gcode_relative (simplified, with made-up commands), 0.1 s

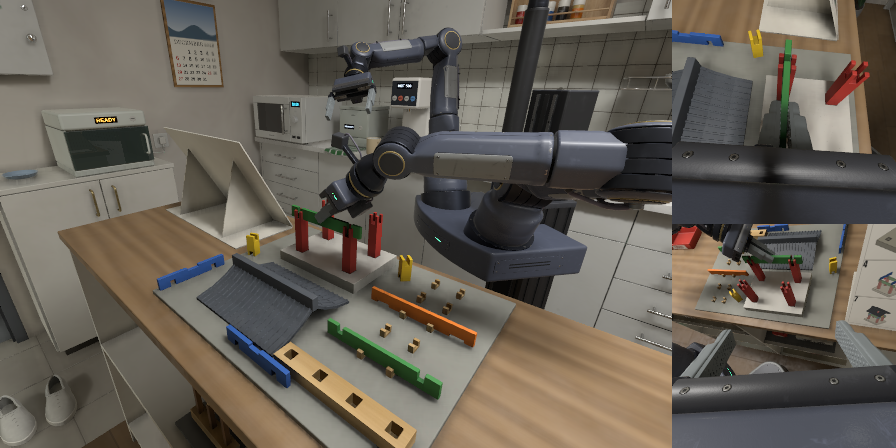R 410 -108 1202, 29 70 -65, 83 -53 -19, 110. L 522 202 1018, 47 -57 -68, -77 -64 0, 7. Base. Camera 610 846 1269, -16 -91 -38, -99 17 1

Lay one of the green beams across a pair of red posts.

T2 G91 G1 X0.0 Y0.0 Z0.0 A0.0 B0.0 C0.0 S22.9
